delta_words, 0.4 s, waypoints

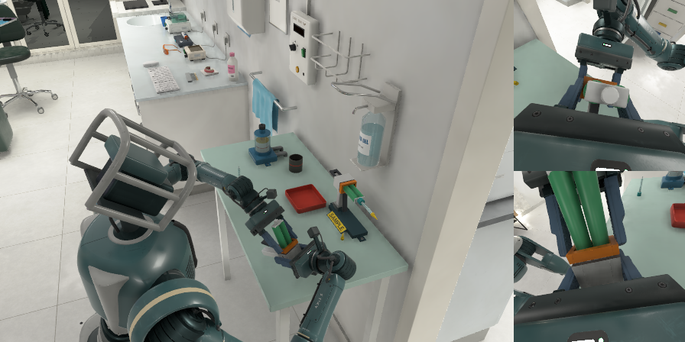R 64 902 887, -64 42 64, 68 -6 73, 58. L 63 855 884, 62 57 -53, -68 7 -73, 57. Base. Camera 1000, -1 56 83, 100 3 0

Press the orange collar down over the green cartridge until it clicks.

R right 0 tipaway 0 close 10 L left 1 up 4 away 2 tipaway 1 close 10 B500500500
